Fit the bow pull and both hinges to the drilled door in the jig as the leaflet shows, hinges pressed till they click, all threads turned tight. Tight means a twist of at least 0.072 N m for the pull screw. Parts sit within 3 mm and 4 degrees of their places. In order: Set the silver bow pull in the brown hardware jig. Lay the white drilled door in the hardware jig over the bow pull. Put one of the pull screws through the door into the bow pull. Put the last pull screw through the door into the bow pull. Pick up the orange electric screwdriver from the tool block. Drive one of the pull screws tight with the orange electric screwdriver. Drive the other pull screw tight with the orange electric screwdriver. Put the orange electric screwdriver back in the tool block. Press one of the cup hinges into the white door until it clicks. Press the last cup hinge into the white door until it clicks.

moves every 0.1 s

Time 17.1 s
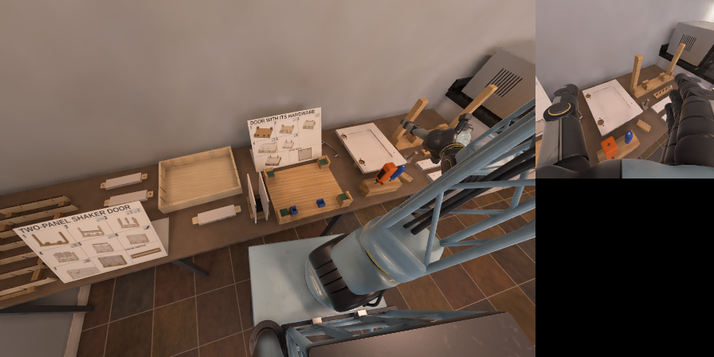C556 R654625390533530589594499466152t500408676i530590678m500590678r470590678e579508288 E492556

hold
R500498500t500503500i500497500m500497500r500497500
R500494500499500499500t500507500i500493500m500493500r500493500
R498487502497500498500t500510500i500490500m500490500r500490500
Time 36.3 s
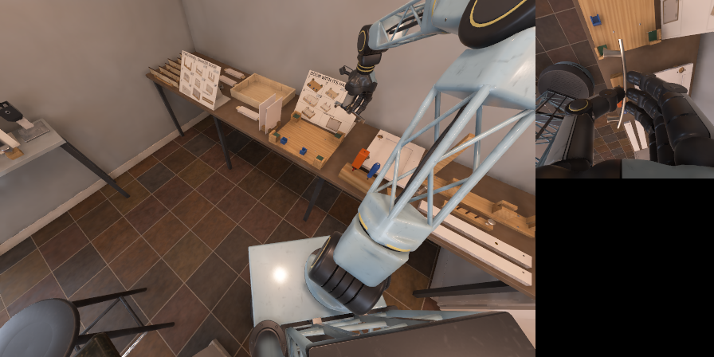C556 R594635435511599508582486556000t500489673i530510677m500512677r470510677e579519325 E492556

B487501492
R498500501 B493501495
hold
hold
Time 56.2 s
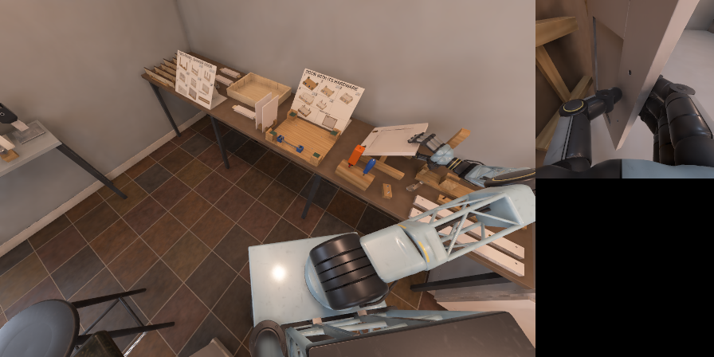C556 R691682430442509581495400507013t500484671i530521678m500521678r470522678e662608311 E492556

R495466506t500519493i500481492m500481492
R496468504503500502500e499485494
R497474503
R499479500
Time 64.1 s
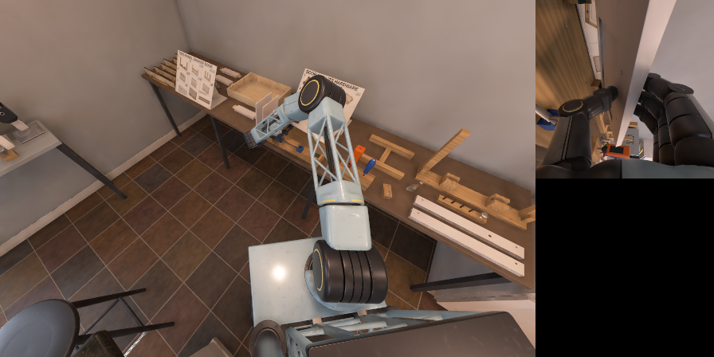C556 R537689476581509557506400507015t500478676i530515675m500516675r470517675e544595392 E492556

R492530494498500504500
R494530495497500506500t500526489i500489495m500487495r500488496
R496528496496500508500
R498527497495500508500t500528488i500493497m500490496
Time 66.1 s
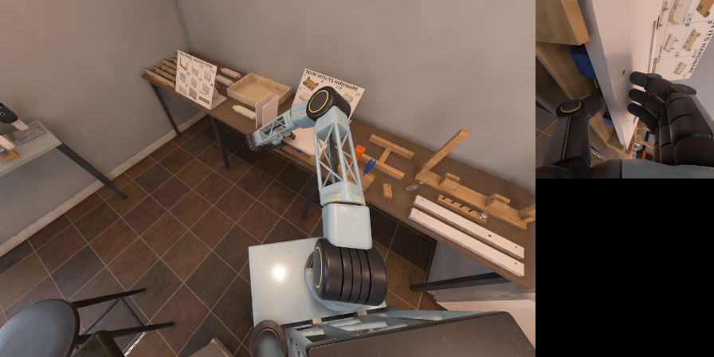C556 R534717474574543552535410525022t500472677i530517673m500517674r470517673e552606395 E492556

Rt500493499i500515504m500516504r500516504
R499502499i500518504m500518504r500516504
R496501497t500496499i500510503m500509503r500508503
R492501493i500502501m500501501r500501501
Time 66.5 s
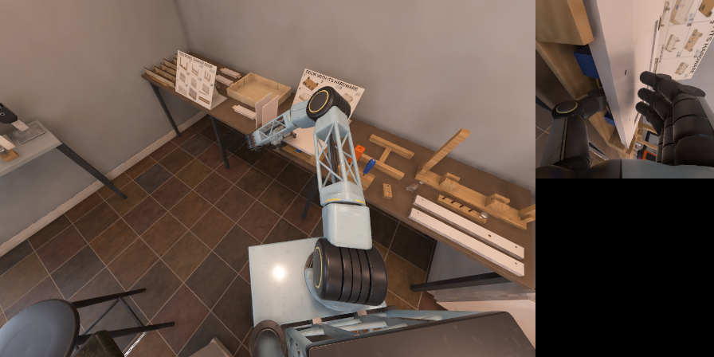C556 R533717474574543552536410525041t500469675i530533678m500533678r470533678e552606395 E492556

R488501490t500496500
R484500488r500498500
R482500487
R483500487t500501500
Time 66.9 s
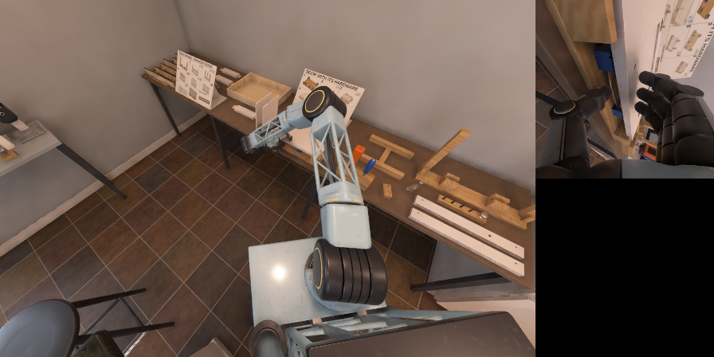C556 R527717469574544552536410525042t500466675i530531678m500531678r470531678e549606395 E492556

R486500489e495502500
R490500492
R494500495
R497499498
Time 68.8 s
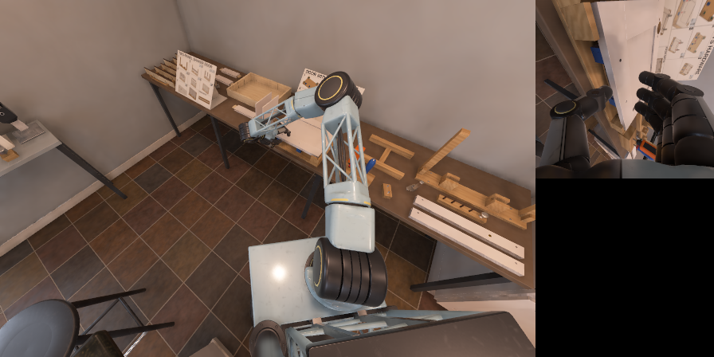C556 R522703465565559548548419535040t500467675i530531678m500531678r470530678e558591391 E492556

R500468500493500510500
R500478500494500507500
R500486500496500504500
R501493500
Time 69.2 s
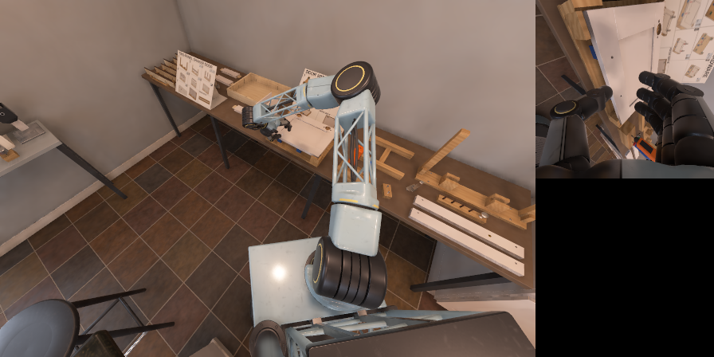C556 R522693465558569543556428541040t500467675i530531678m500531678r470530678e566583387 E492556

hold
hold
hold
Rt500500501r500501500
R500500500t500492504i500514504m500508503r500514504
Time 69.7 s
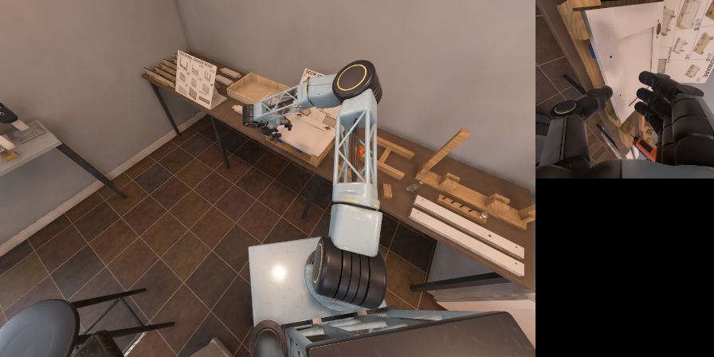C556 R522692465558569543556428541040t500467675i530531678m500531678r470531678e566583387 E492556

Rt500472506i500543503m500528505r500543503
Rt500453503i500567494m500543503r500567494
Rt500449497i500568482m500546498r500569482
Rt500464495i500546481m500535495r500547481
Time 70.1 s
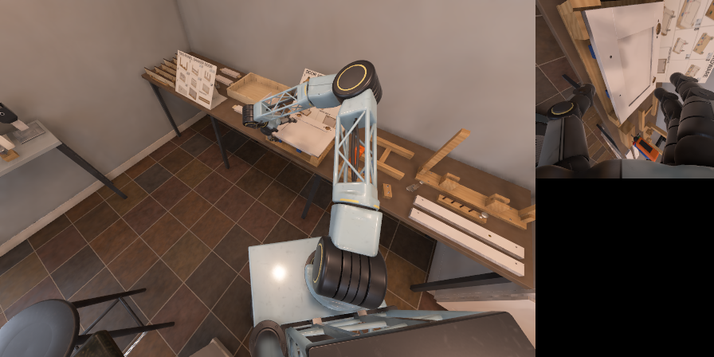C556 R522692465558569543556428541121t500427681i530594676m500571682r470594676e566583387 E492556

Rt500481495i500523487r500523487
Rt500491497i500512492r500513491
Rt500496498i500508494m500502499r500510492
R500499500t500500499i500508494m500499500
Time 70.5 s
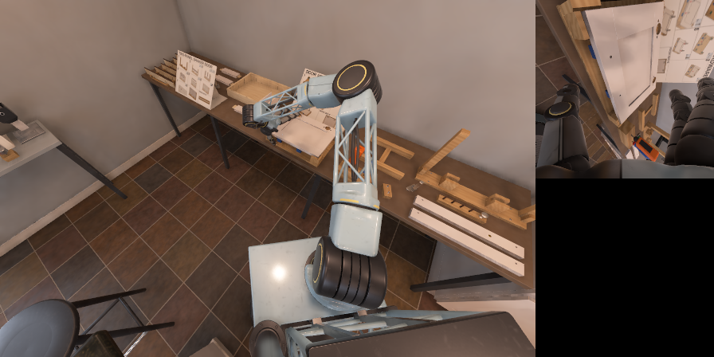C556 R522692465558569543556428541152t500408676i530620661m500590678r470622660e566583387 E492556

R501494500501500501500t500504500m500495500
R502487501502500501500t500508500m500492500
R505475504504500502500t500509499m500490499
R508465507506500503500t500510499m500490499e514477487
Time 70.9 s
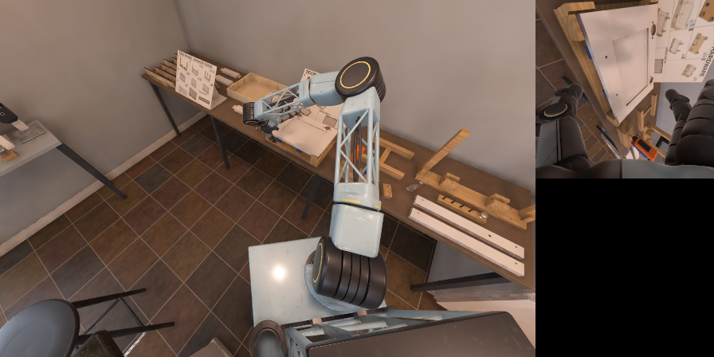C556 R523687466557569545557428539142t500416677i530625657m500581679r470625657e568579385 E492556

R514455511508499504500t500509499m500490499e521473483
R518452514508499505500t500507500m500490500e525472480
R525453519509499505500t500506500m500490500e527473478
R529457522509498506500t500506500m500489500e529476477
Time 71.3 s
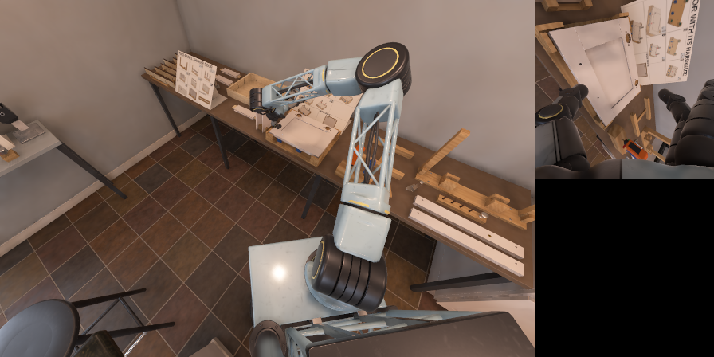C556 R530668472552567553561427531120t500425676i530625657m500569678r470625657e577568377 E492556

R534460523509498506500t500507499m500489500e532479476
R537462523508497506500t500508499m500489500e533482476
R541467522507497507500t500508499m500489500e536485475
R544470521507496507500t500508500m500488500e537487473
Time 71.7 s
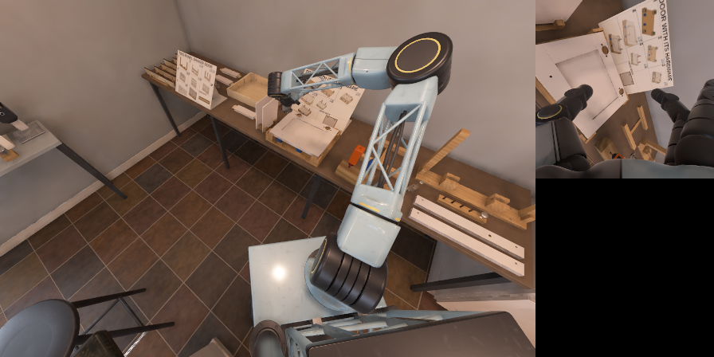C556 R545653481544565562566430525098t500434676i530625657m500555678r470625657e591560367 E492556

R549474517506496507500t500509500m500488495e539490471
R551477513504496507500t500509500m500488490e541493470
R554481508503496507500t500510500m500489486e542495468
R556486503502496508500t500510500m500490487e542496466
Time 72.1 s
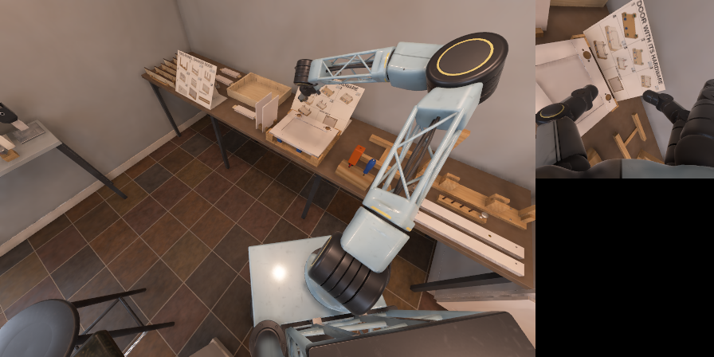C556 R565643487535564568572435525072t500443676i530625657m500539668r470625657e606557354 E492556

R557492495500496508500t500509499m500490492e541498464
R557496489498497507500t500510493m500490496e540499463
R555502482497497507500t500511488m500494499e537501462
R552505477496498507500t500511485m500495500e535502462
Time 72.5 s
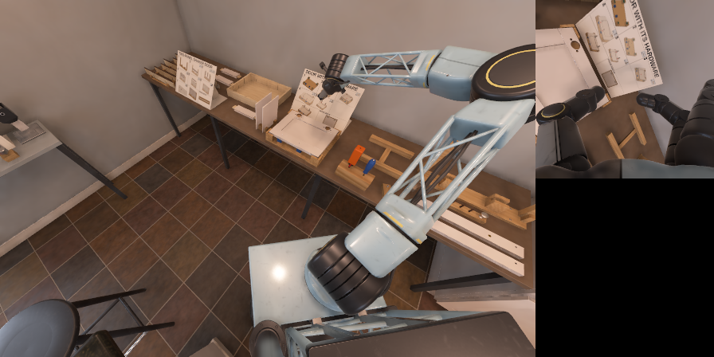C556 R588641483525569568577443530048t500456670i530625657m500528660r470625657e622556339 E492556

R550508472495498507500t500510488m500495500
R547510469495499506500t500509493m500495500
R545513467494500505500t500508497
R542514465493500505500t500506500e525506465
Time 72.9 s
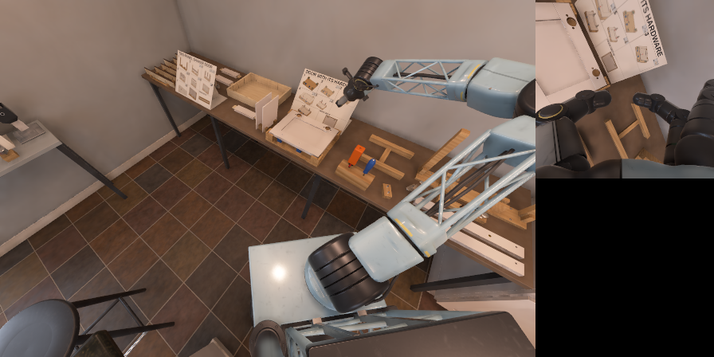C556 R607645470518575564581452534031t500468657i530625657m500522660r470625657e634557324 E492556

R540515462493500505500t500505501e525509465
R540516461493501505500t500506501e523509465
R537517460492501504500e520508467
R534518459492501504500t500501499i500499501m500497499r500499501
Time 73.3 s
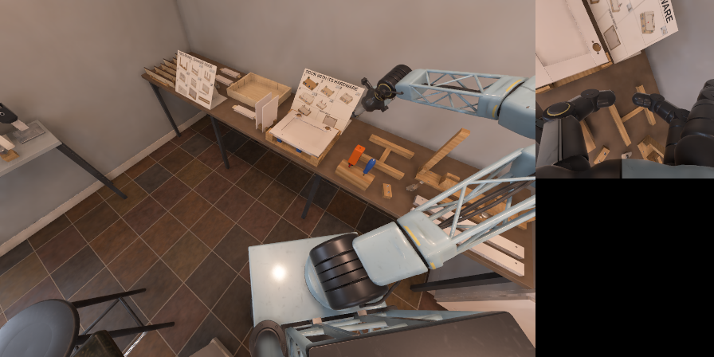C556 R623652454513582556584461538024t500474658i530625657m500522660r470625657e643560309 E492556

R533518457492502504500t500503498i500497503m500492497r500495505
R532519456491502504500t500501500i500499500m500501500r500500501
R530520456491502504500i500501499m500503501r500501499
R529521457491503504500i500502498
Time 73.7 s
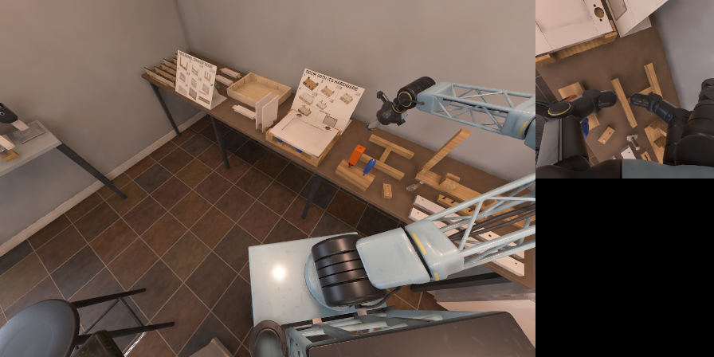C556 R634658437510587548587469539020t500476657i530623659m500519659r470623658e649563295 E492556

R528521456491503503500r500502498
R526523456491503503500
R525525455491503503500
R524526455490504503500
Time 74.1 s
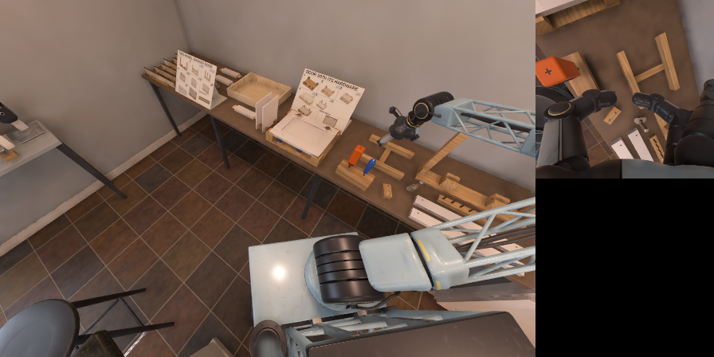C556 R647669416507593535590479539023t500476658i530625657m500522660r470623659e653566284 E492556

R522528456490504503500r500503497
R521530458490504503500
R519534460491505503500
R517536462491505502500
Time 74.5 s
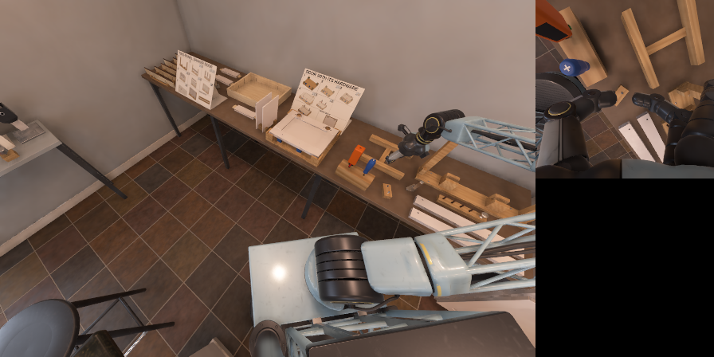C556 R655680400504597524592487536023t500476658i530625657m500522660r470622659e656569276 E492556

R514539466491504502500
R513540469491504502500e509518499
R510541475491504502500e509519504
R508540480493504501500e508518508
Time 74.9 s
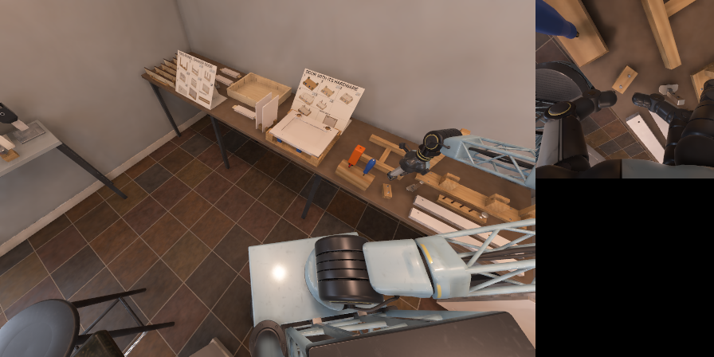C556 R660699385501599511595495530023t500476658i530625657m500522660r470622659e659577275 E492556

R505539486494504501500e507518511
R504538490494503500500e507519513
R502535494495502500500
R501530496496502500500
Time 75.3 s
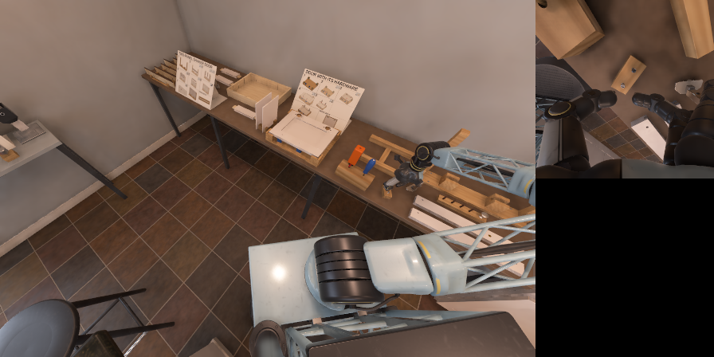C556 R662715380500600503596499526023t500476658i530625657m500522660r470622659e662585280 E492556

R501522497
R501513498499501500500
R500506499
hold
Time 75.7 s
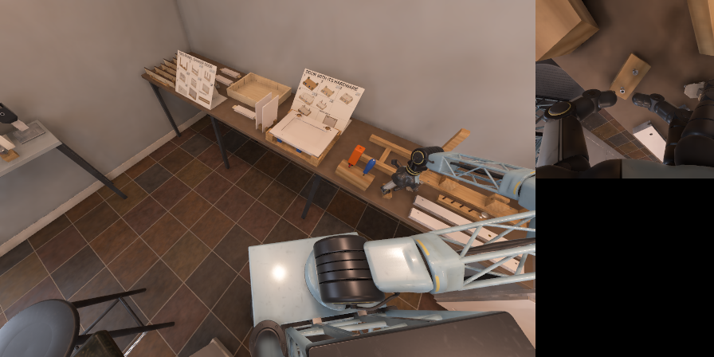C556 R663721379500600500597500525023t500476658i530625657m500522660r470622659e663589282 E492556

hold
hold
hold
R500501500
R499503500
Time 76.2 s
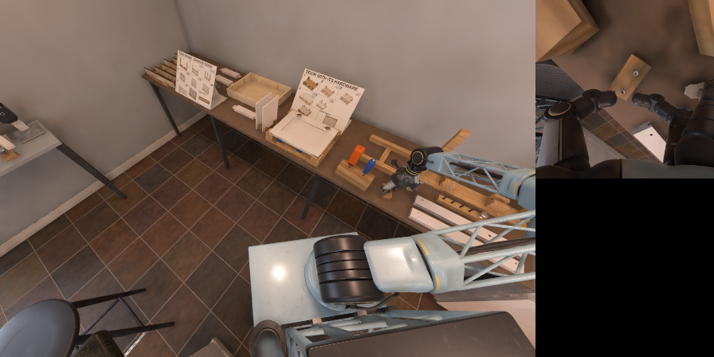C556 R663721379500600500597500525023t500476658i530625657m500522660r470622659e663589282 E492556

R498507500
R498509500t500502500m500498500r500503498
R499510500t500502499i500499501m500498499r500502498
R499509500t500503499i500494505m500495498r500498501
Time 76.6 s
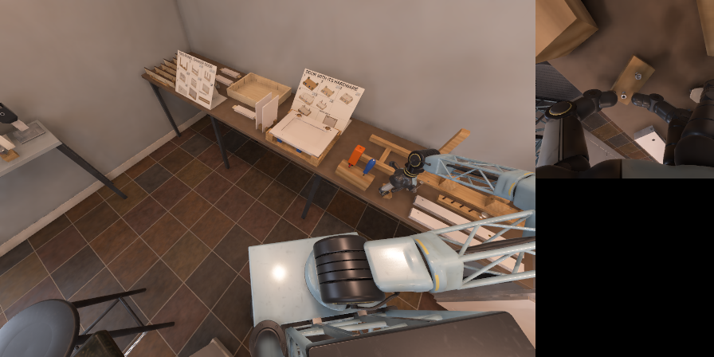C556 R662725379500600500597500525020t500477658i530624657m500520660r470623658e664591283 E492556

R499507500t500499500i500501500m500499500r500501499
R500504500t500501499i500499501m500498499r500499501
Rt500500501i500503497m500501501r500503498
Rt500501500i500501499m500499500r500501500
R500501500t500502500i500494505m500497499r500495504
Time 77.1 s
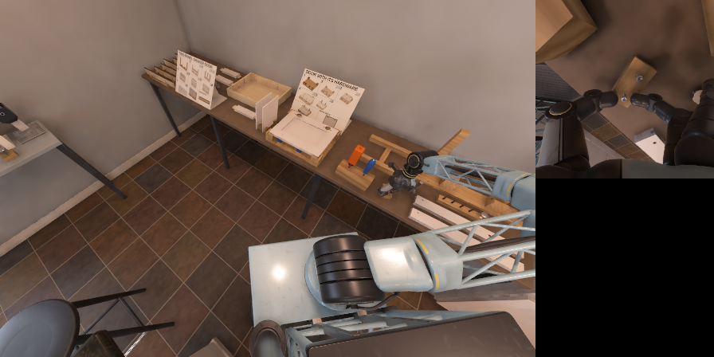C556 R662727379500600500597500525018t500478657i530623658m500519659r470624658e664592284 E492556

Ri500492506m500496499r500492507
Rt500502500i500492506m500496499r500492507
Rt500502500i500492506r500495504
Rt500502500i500492505m500498500r500496503
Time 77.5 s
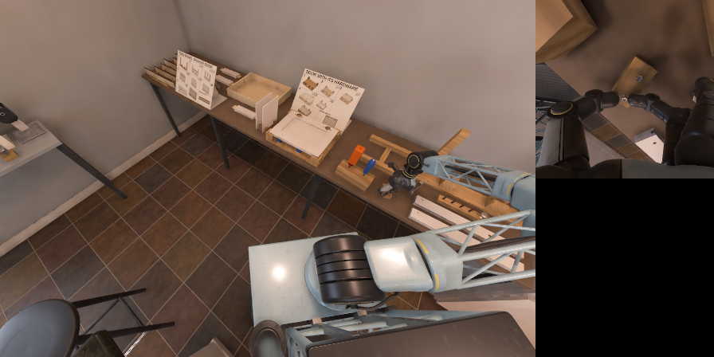C556 R662727379500600500597500525011t500480657i530615665m500514658r470615665e664592284 E492556

Rt500502500i500492505m500498500
Rt500502500i500492505m500498500r500498501
Rt500502500i500494504m500498500r500498501
Rt500502500i500494503m500498500
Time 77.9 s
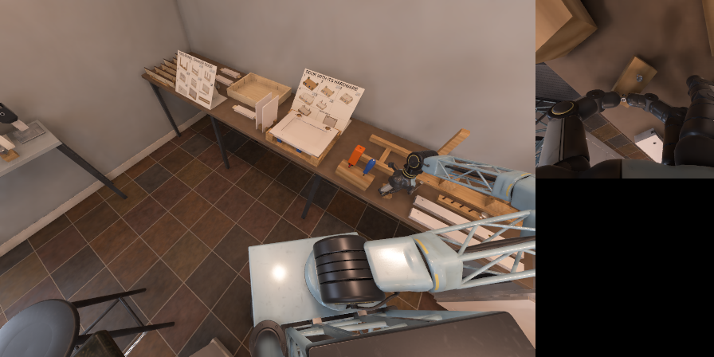C556 R662727379500600500597500525008t500481656i530606670m500513658r470611668e664592284 E492556

Rt500502500i500495503r500496503
R500499500t500502500m500498499r500495503
R500498500t500502500r500496502
R500495500t500502500m500497499r500500499
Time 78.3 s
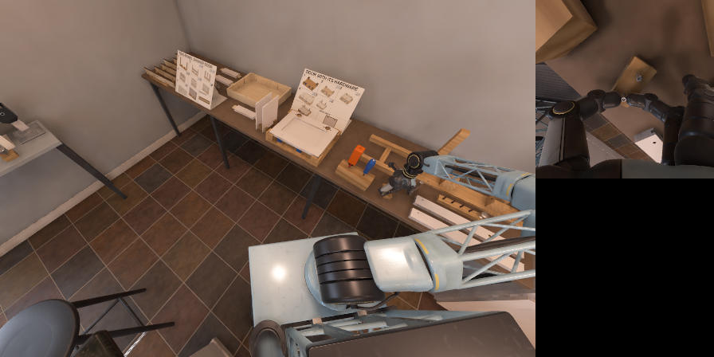C556 R662726379500600500597500525006t500483657i530601673m500512658r470606671e664592284 E492556

R500492500t500502500r500498501
R500489500r500495502
R500488500499500500500t500503499m500497499r500494503
R499487500r500495502
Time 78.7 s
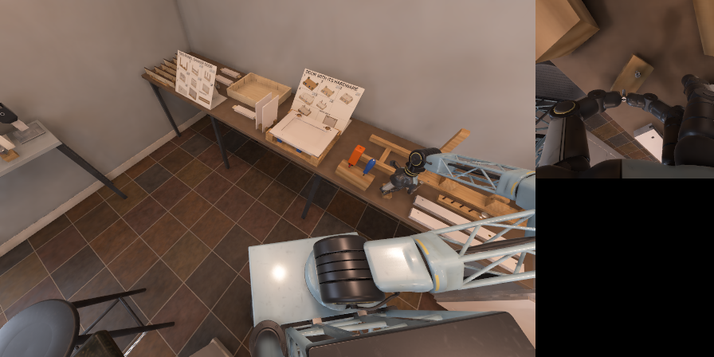C556 R662723379500600500597500525005t500483657i530600674m500512659r470602673e663589283 E492556

R499488500m500496499
R500490500
R500493500
hold
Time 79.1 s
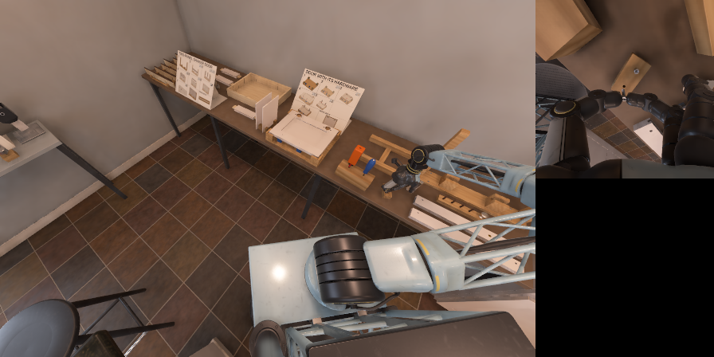C556 R662718379500600500597500525005t500484657i530600674m500512659r470599674e663586283 E492556

R500499500
hold
hold
R499494500
R498487501500502500500
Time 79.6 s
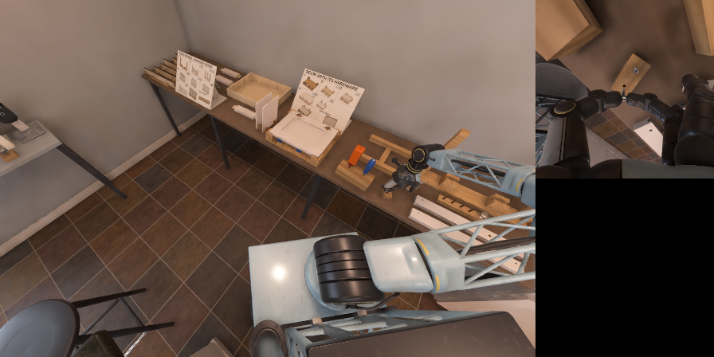C556 R662718379500600499597500525005t500484657i530600674m500512659r470599674e662586282 E492556

R496474503500504500500
R494464505500505500500
R490455508500507500500e489473497
R485451510500509500500e487472500
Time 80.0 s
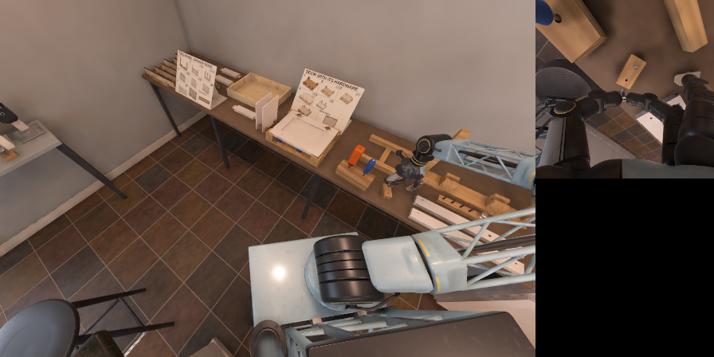C556 R659704381500600500598500517005t500484657i530600674m500512659r470599674e659577281 E492556

R479451515500510500500
R475453518499511500500
R471457521499512500500
R468461523499512500500
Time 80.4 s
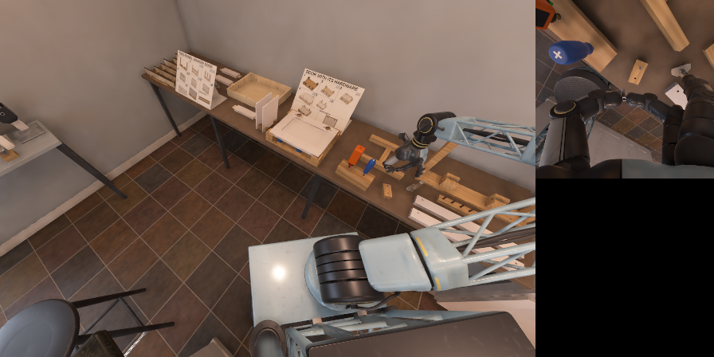C556 R650684388501600499600499501005t500484657i530600674m500512659r470599674e652564285 E492556

R464465526500512501500
R463468527500513501500
R462471528499513500500
R460474529499513500500
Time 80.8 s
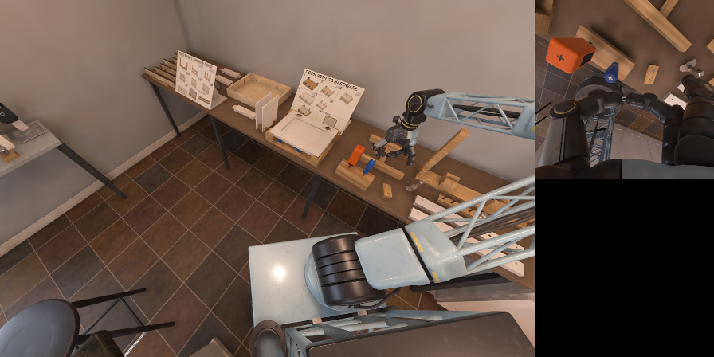C556 R635671399501600499598499483005t500484657i530600674m500512659r470599674e644555295 E492556

R457477531500513500500
R457479531500513500500
R457482531500513500500t500502500m500495498
R456485532500513500500
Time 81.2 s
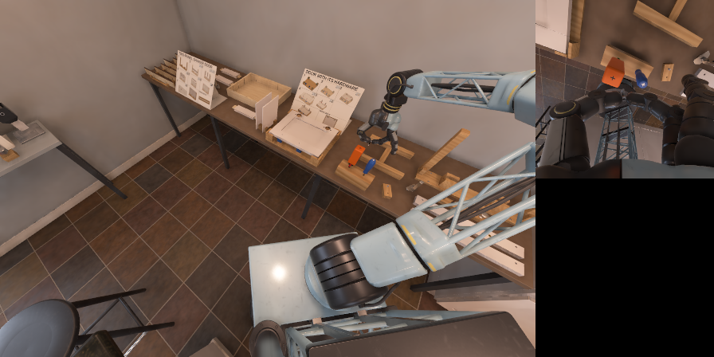C556 R617662412501600498593498464005t500484657i530600674m500512659r470599674e635549308 E492556

R456488532500513500500
R455489532500513500500
R455492533500513500500
R455494533500513500500
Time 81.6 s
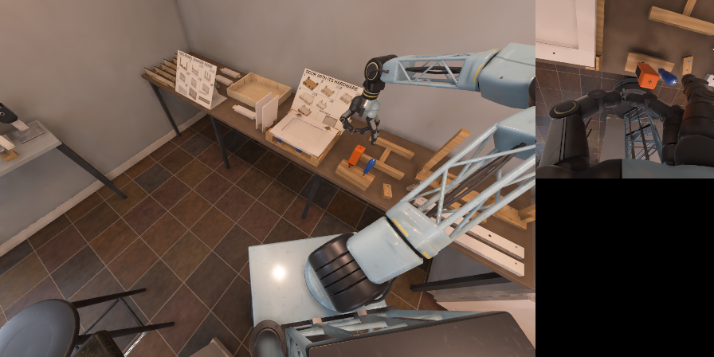C556 R599657426501600497585498447005t500483658i530600674m500511659r470599674e626547324 E492556

R454497533500513500500
R454498532501513499500
R454501533501513499500
R454503533500514500500
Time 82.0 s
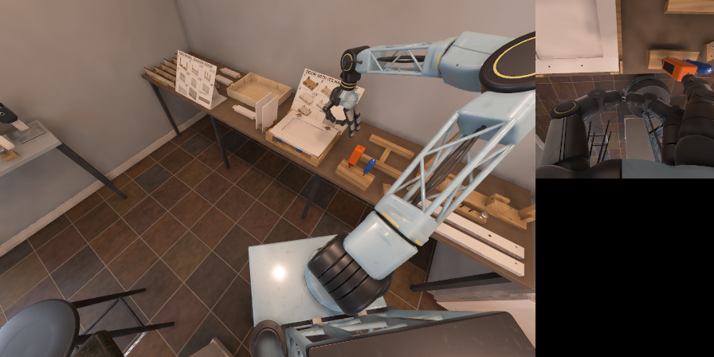C556 R583656438501600497574497433005t500483658i530600674m500511659r470599674e615549339 E492556

R455506533500514500500
R455508532501514499500
R455511531501513499500
R456514531501513499500
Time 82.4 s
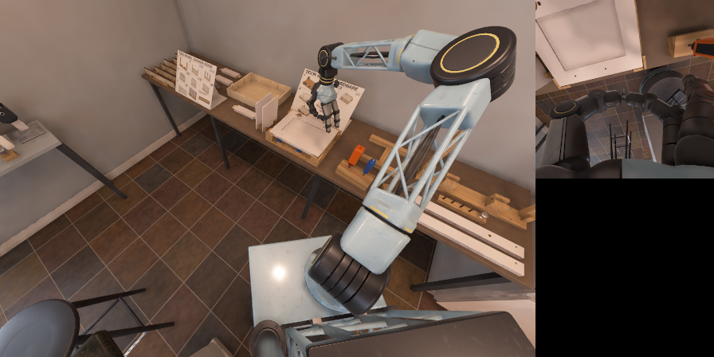C556 R562660454501600496557496418005t500483658i530600674m500511659r470599674e603555355 E492556

R458519531500514499500
R458521530501514499500
R459525529501513500500
R462529528501513500500
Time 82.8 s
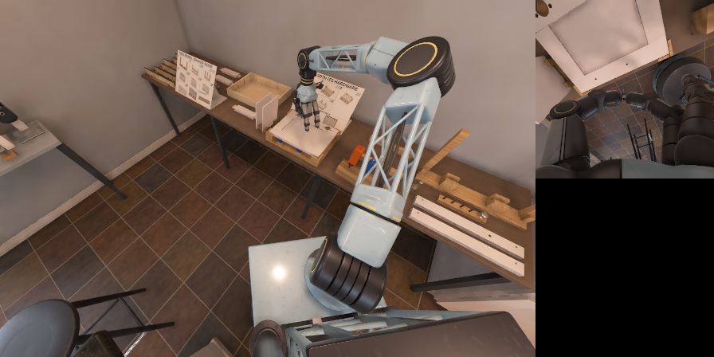C556 R545669466501600495540495408005t500483658i530600674m500511659r470599674e590564370 E492556

R465534526501513499500
R468538523501512499500
R473540519501511499500
R478542516501511499500
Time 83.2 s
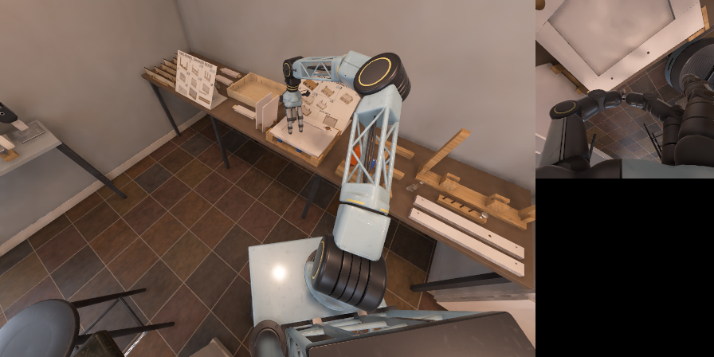C556 R531684476501600494523494403005t500483658i530600674m500511659r470599674e577577382 E492556

R484543512501509499500
R488541509501507500500
R493536505501506500500
R496531503501505500500
